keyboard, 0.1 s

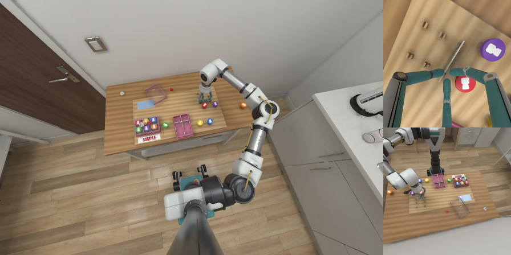R 85 834 546, -1 100 8, 20 8 -98, 12, tips 0 -13 200, 11 6 200, -11 6 199. Base. Camera 896, 0 93 36, 100 0 0

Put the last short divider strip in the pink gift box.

> a1 f6 w1 k1
